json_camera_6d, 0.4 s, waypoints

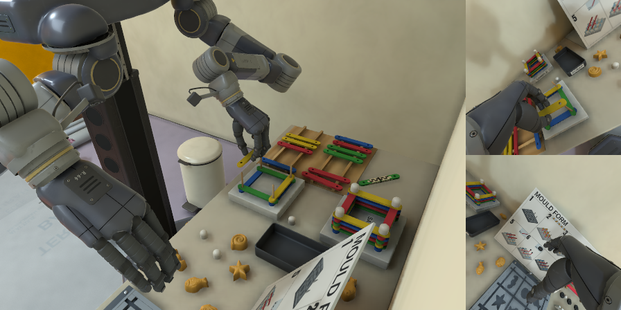R -129 124 433, 7 81 58, 90 20 -38, 96, tips 15 -12 123, 21 106 124, 4 106 125, -13 107 122, -28 104 102. L 46 -5 849, 7 81 58, -81 -29 51, 14, tips 15 -31 124, 24 -59 126, 6 -60 125, -10 -41 65, -21 -39 58. Base. Camera 1397, -7 -81 -58
{"right": {"position": [-0.129, 0.124, 0.433], "rotation": [0.428, -0.551, 0.716, 0.901, 0.201, -0.384], "gripper": 0.096, "thumb": [0.015, -0.012, 0.123], "index": [0.021, 0.106, 0.124], "middle": [0.004, 0.106, 0.125], "ring": [-0.013, 0.107, 0.122], "little": [-0.028, 0.104, 0.102]}, "left": {"position": [0.046, -0.005, 0.849], "rotation": [-0.583, 0.506, -0.635, -0.809, -0.293, 0.509], "gripper": 0.014, "thumb": [0.015, -0.031, 0.124], "index": [0.024, -0.059, 0.126], "middle": [0.006, -0.060, 0.125], "ring": [-0.010, -0.041, 0.065], "little": [-0.021, -0.039, 0.058]}, "base": [0.000, 0.000, 0.000]}

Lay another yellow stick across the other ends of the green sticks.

{"right": {"position": [-0.129, 0.124, 0.434], "rotation": [0.428, -0.551, 0.717, 0.901, 0.200, -0.384], "gripper": 0.096, "thumb": [0.015, -0.012, 0.123], "index": [0.021, 0.106, 0.124], "middle": [0.004, 0.106, 0.125], "ring": [-0.013, 0.107, 0.122], "little": [-0.028, 0.104, 0.102]}, "left": {"position": [0.043, 0.012, 0.863], "rotation": [-0.551, 0.519, -0.654, -0.832, -0.276, 0.481], "gripper": 0.012, "thumb": [0.015, -0.032, 0.124], "index": [0.024, -0.058, 0.126], "middle": [0.006, -0.060, 0.125], "ring": [-0.010, -0.041, 0.065], "little": [-0.021, -0.039, 0.058]}, "base": [0.000, 0.000, 0.000]}
